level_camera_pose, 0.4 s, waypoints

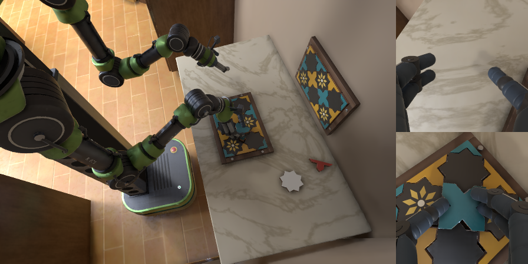R 74 776 388, 52 79 -33, -40 -12 -91, 31, tips 0 -25 146, 12 19 146, -12 27 147. L 11 715 685, 47 76 44, 58 11 -81, 66, tips 0 42 146, 12 -41 147, -12 -42 147. Camera 1670, -11 89 44, 99 12 0
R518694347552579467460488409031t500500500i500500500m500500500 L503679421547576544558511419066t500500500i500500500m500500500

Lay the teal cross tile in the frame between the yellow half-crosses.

R519694347551580467460488409015t500503499m500495499 L503679421547576544558511419067
